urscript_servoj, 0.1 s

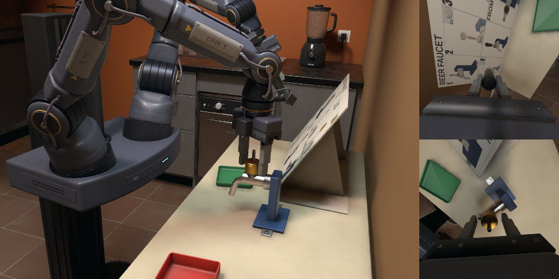R joints -14 41 12 87 -29 65 157, 493 -57 132, 0 0 -100, 89 -46 0, 56. L joints -61 -14 -50 119 -55 54 138, 417 302 253, 50 15 -85, -82 -23 -52, 30. Torso joints 518. Base. Camera 753 -802 491, -42 83 -36, 89 46 3
servoj([-0.2488, 0.7123, 0.2157, 1.5159, -0.5099, 1.1329, 2.7457]) # right
rq_move(125) # right
servoj([-1.0645, -0.2416, -0.8652, 2.0751, -0.9518, 0.9358, 2.4054]) # left
rq_move(185) # left
set_torso([0.518])
set_base([0.000, 0.000, 0.0000])

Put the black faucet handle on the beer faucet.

servoj([-0.2599, 0.6785, 0.2217, 1.4871, -0.4897, 1.1931, 2.7284]) # right
servoj([-1.0884, -0.1516, -0.8657, 2.0485, -0.8679, 0.9322, 2.4419]) # left
rq_move(204) # left
set_base([0.000, 0.000, 0.0001])
